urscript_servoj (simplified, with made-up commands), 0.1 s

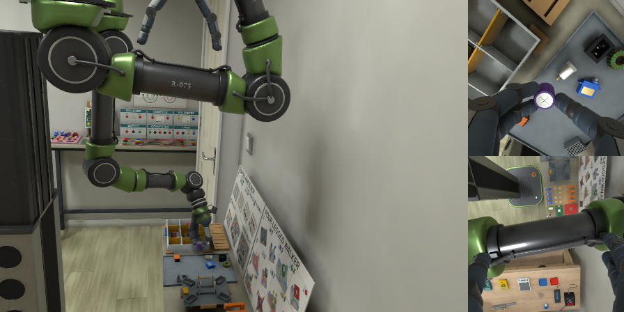R joints -4 76 129 -3 115 2, 274 -203 1619, 0 0 -100, 100 0 0, 126, tips 0 -75 146, 12 74 147, -12 74 147. L joints 22 -11 90 41 -74 92, 397 275 873, 0 0 -100, 57 -82 0, 16, tips 0 17 145, 12 -16 147, -12 -16 146. Torso joints 829. Base. Camera 235 -981 1625, 20 93 -30, 98 -18 8
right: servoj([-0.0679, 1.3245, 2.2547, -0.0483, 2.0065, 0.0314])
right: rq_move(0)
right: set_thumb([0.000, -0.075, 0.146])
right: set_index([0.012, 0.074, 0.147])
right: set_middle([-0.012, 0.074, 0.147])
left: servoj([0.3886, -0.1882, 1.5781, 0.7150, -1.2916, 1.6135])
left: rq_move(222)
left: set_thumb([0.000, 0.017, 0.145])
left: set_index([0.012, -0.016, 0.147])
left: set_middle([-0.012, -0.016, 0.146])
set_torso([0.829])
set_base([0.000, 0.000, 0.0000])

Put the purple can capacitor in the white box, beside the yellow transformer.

right: servoj([-0.0688, 1.3257, 2.2565, -0.0485, 2.0038, 0.0324])
left: servoj([0.5632, -0.0270, 1.4188, 0.6695, -1.6086, 1.2374])
left: rq_move(252)
left: set_thumb([0.000, 0.010, 0.143])
left: set_index([0.012, -0.009, 0.145])
left: set_middle([-0.012, -0.010, 0.144])
